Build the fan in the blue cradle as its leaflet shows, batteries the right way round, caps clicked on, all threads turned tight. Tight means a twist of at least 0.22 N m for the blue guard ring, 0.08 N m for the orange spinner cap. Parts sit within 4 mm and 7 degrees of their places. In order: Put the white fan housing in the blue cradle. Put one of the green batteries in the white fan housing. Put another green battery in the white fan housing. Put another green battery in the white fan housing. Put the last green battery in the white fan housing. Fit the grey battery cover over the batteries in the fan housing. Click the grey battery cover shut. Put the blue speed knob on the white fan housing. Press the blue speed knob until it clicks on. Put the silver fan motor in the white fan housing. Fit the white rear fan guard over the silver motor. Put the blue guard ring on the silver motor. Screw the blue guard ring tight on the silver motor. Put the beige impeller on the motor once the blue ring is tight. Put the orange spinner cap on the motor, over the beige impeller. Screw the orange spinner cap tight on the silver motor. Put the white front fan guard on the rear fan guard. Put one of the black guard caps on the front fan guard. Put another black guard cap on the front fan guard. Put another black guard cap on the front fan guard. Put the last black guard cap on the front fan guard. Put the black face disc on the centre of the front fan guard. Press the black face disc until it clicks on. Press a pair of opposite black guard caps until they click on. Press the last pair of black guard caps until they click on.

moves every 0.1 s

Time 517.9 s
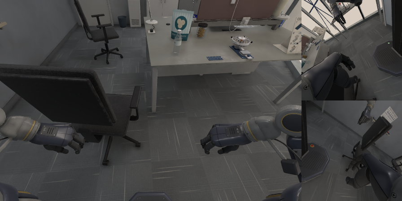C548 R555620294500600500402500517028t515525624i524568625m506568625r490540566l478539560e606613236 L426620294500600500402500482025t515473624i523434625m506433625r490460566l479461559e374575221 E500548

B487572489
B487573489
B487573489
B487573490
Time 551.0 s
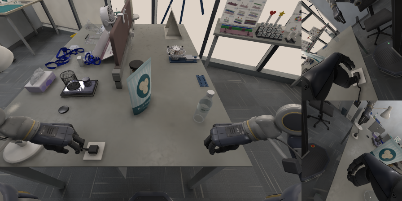C548 R555620294500600500401500517004t514535624i523554625m506554625r490543556l478542551e607612236 L426620294500600500402500482025t515473624i523434625m506433625r490460566l479461559e374575221 E500548

L477503529500472500500t500516500i500484500m500484500
L472504534500467500500t500523500i500477500m500477500e500497498
L472504534500467500500t500520500i500481500m500481500e499495500
L473503534501467500500e499495503
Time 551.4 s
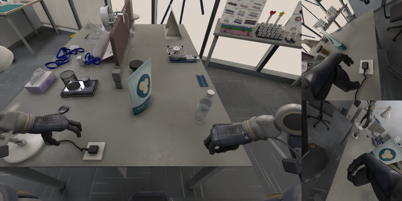C548 R555620294500600500401500517004t514535624i523554625m506554625r490543556l478542551e607612236 L415622308501600499419500441067t515494624i524412626m506412625r490460566l479461559e374574221 E500548

L473503534501467501500e497491505
L473504534500466501500
L473504534500466500500
L473507534501467500500
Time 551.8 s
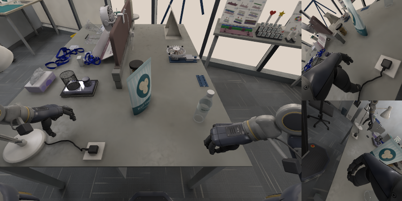C548 R555619294500600500401500517004t514535624i523554625m506554625r490543556l478542551e607612236 L403624323501600499458499409076t515499624i524408626m506408625r490460566l479461559e372570226 E500548

L473511534501467501500e495488522
L473514535501467501500
Rt501507499m500497498 L473516535501466501500
L473517535501466501500
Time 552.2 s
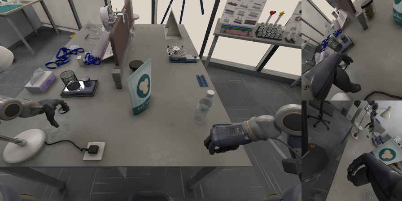C548 R555620294500600500401500517004t514535624i523554625m506554625r490543556l478542551e607612236 L391630338501600499507499400076t515499624i524408626m506408625r490460566l479461559e370568238 E500548

L473517535500467501500
L473518534500467501500
L473518534501466501500e508512544
L473517534501466501500
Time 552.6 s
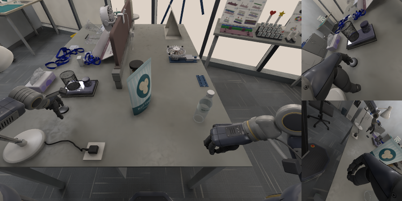C548 R555620294500600500401500517004t514535625i523554625m506554625r490543556l478542551e607612236 L379638353501600500554499416076t515499624i524408626m506408625r490460566l479461559e373574255 E500548

L474517533500467501500
L478515529500471501500
L482512524500477501500
L487507516500483501500
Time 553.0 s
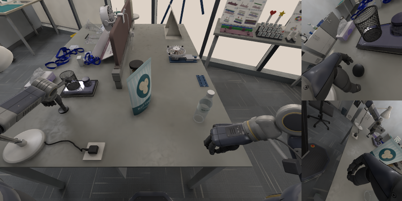C548 R555620293500600500401500517004t514535625i523554625m506554625r490543556l478542551e607612236 L370644365501600500582499442076t515499624i524408626m506408625r490460566l479461559e380579274 E500548

L492504509500489501500e511500520
L496502504
L499500501
hold
